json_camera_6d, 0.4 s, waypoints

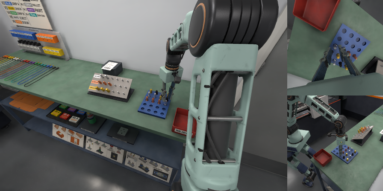R 129 7 727, -1 75 66, -91 27 -32, 27. Base. Camera 562, 0 -75 -66
{"arm": {"position": [0.129, 0.007, 0.727], "rotation": [0.419, 0.601, -0.681, -0.908, 0.271, -0.319], "gripper": 0.027}, "base": [0.000, 0.000, 0.000]}

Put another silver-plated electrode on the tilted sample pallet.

{"arm": {"position": [0.129, 0.034, 0.750], "rotation": [0.419, 0.601, -0.681, -0.908, 0.271, -0.319], "gripper": 0.027}, "base": [0.000, 0.000, 0.000]}
